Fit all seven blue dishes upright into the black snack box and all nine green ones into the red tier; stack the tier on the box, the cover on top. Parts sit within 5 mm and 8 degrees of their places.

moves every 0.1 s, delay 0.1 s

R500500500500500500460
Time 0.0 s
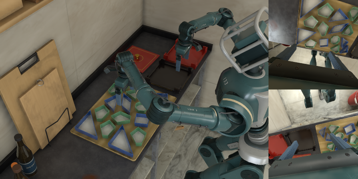C542 R563767596500600500453500412110e620723644 L489761526500600500547500588110e523718461

R500502502500502500460
R499505506500505500460
R498512516499513501460
R496522528498524501460
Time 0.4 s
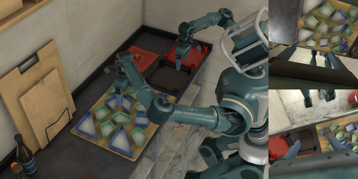C542 R563769599500600500444500417082e622724645 L489761526500600500547500588110e523718461

R495529538498532501460
R495531543499537502460
R495531545499538502460
R495532545499538502460e519513507
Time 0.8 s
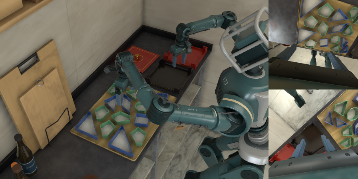C542 R561780614497600498414497450051e628730648 L489761526500600500547500588110e523718461

R494532545500538502467e515510505
R494531546500539503500
R494531546500539503500
R495532545501538502500
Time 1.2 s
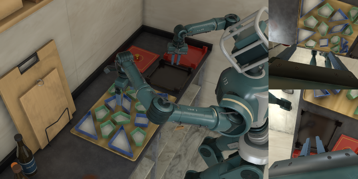C542 R558796637493600500401493513013e635737651 L489761526500600500547500588110e523718461

R496532539501533502500
R497530530501525502500
R498525519501516501500
R499516508
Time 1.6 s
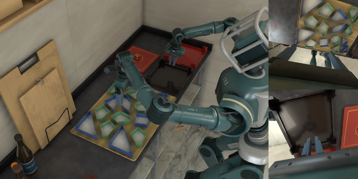C542 R557809650492600504414491550013e635742651 L489761526500600500547500588110e523718461

R499508501
hold
R500501500500500500500
R500500500
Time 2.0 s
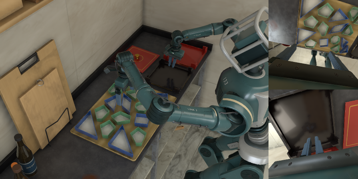C542 R557811651492600505414491551013e635743651 L489761526500600500547500588110e523718461

hold
B501502502
B503506507
B507512514
B510518521
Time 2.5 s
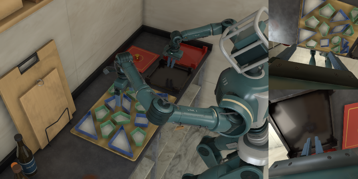C542 R552811648492600504413491549013e629743650 L487761522500600500546500589110e522718457

B513523528
B515527533
B516531537
B518535540
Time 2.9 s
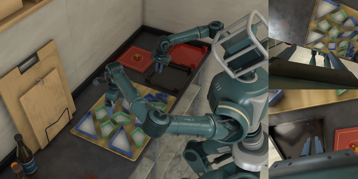C542 R532811635491600504410491542013e613743644 L478761504500600500538500592110e519718445

B519536543
B519536543
B519536543
B518535541
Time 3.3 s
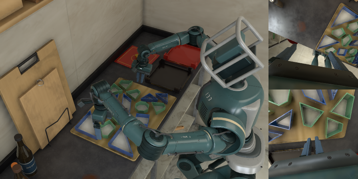C542 R501811607491600502405491528013e576743627 L465761470500600500524500597110e514718415

B517533539
B515529534
B513524529
B510519523
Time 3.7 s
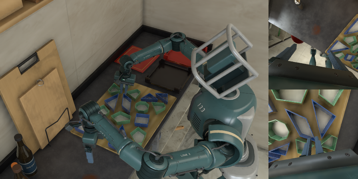C542 R480811584491600502402491518013e553743612 L460761444500600501514499599110e514718394

B508513517
B505508510
hold
hold
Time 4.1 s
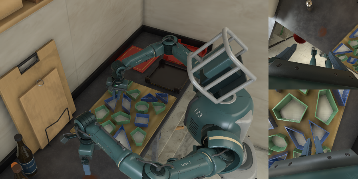C542 R474811576491600501401491515013e546743606 L458761436500600501511500599110e515718388

hold
hold
hold
R500503504
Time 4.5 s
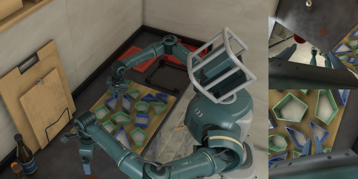C542 R474811577491600501402491515013e546743607 L458761436500600500511500599110e515718388

R501507507
R501513506
R500518503
R500521501
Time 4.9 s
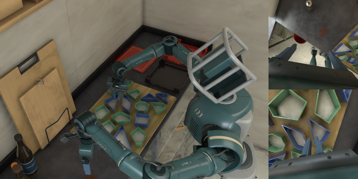C542 R474816579491600501402491515013e546745607 L458761436500600500511500599110e515718388

R500521500
R500516500
R500509500
R500504500
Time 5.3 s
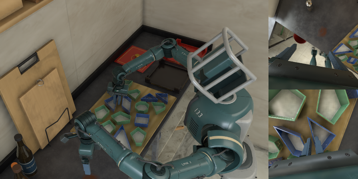C542 R474823579491600501402491515013e546747606 L458761436500600500511500599110e515718388

hold
hold
R500500500500500500487
hold
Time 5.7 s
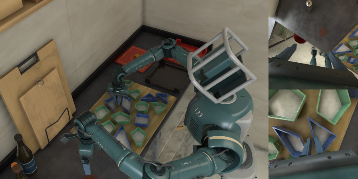C542 R474823579491600501402491515012e546748606 L458761436500600500511500599110e515718388

hold
hold
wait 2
R500495500
R500488500500501500500
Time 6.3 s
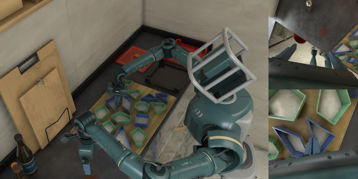C542 R474823579491600501401491515002e546748606 L458761436500600500511500599110e515718388

R502476502500502500500
R506467504500505500500
R517463512500514500500
R530464522500524500500
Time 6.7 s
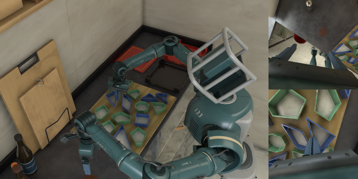C542 R478810581491600502404491525002e551743609 L458761436500600500511500599110e515718388

R541473530500532500500
R547483533500537500500
R550492534500539499500
R550497534500539499500
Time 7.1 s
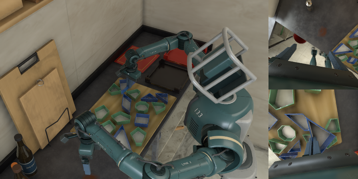C542 R494802593492600506424490564002e565742616 L458761436500600500511500599110e515718388

R550500535500540500500
R550500534501540500500
R551500534501540499500
R550499534500539500500
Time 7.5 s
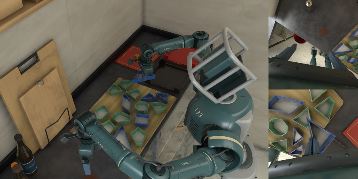C542 R516802608497600510473490596002e588743619 L458761436500600500511500599110e515718388

R550499534500539500500e548508493
R550499533500539500500e544509490
R549499533500538500500e540508488
R550499533501539500500e538508486
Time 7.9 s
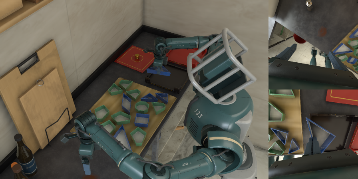C542 R538802622503600509531491595002e609747617 L458761436500600500511500599110e515718388

R550500533501539499500
R550500533500539499500
R549499533500538500500
R546499530501535500500e523506486
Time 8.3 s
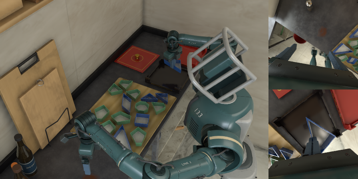C542 R559802637508600505578491561002e624749610 L458761436500600500511500599110e515718388

R537499523501528499500
R524500515500519500500
R511502508500510500500
R504505503
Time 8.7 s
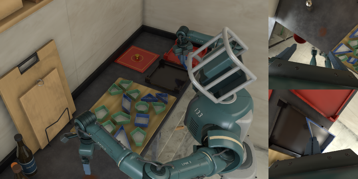C542 R573802645509600502595491528002e632751606 L458761436500600500511500599110e515718388

R500504500
R499502500
hold
hold
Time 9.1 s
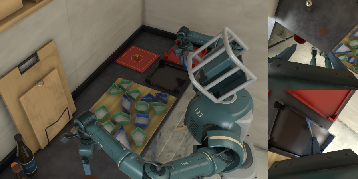C542 R573803646509600503596490527002e632751606 L458761436500600500511500599110e515718388

hold
R498505496
R497510493501499500500
R498515495
R500519499e499505500
